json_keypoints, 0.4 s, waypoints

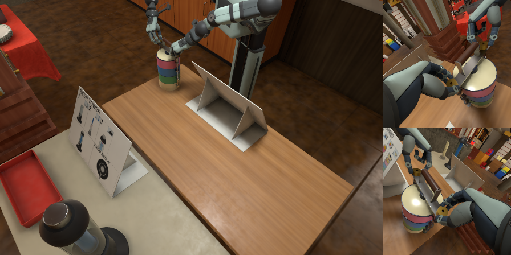R 516 -18 251, -24 28 -93, 75 66 1, 20, tips 13 20 105, 21 52 106, 5 53 105, -8 34 48. L 482 129 250, -4 -39 -92, -99 13 -1, 17, tips 19 -22 105, 20 -53 105, 4 -51 104, -8 -34 48. Base. Camera 929 1106 979, -31 -55 -77, -89 46 2
{"right": {"points": [544.6, -51.7, 362.9, 501.1, -30.7, 251.2, 531.1, -4.7, 251.5], "thumb": [12.8, 20.2, 105.0], "index": [21.1, 52.0, 105.6], "middle": [5.0, 53.0, 105.1], "ring": [-8.2, 34.5, 48.4]}, "left": {"points": [486.2, 175.3, 360.9, 463.1, 131.6, 249.9, 500.2, 126.6, 250.5], "thumb": [18.8, -22.0, 104.5], "index": [20.2, -53.1, 104.7], "middle": [4.2, -50.9, 104.0], "ring": [-8.2, -34.2, 48.2]}, "base": [0.0, 0.0, 0.000]}

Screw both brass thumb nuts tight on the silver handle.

{"right": {"points": [544.1, -52.2, 362.6, 497.2, -34.4, 250.8, 534.1, -1.7, 251.4], "thumb": [12.9, 14.7, 105.0], "index": [21.2, 58.9, 105.9], "middle": [5.0, 59.8, 105.1], "ring": [-8.2, 34.0, 48.6]}, "left": {"points": [485.0, 175.6, 361.4, 456.6, 132.3, 250.6, 503.8, 125.9, 251.2], "thumb": [17.8, -16.5, 104.5], "index": [19.6, -60.1, 104.7], "middle": [4.1, -59.2, 104.1], "ring": [-8.2, -33.8, 48.8]}, "base": [-0.5, -1.0, 0.000]}
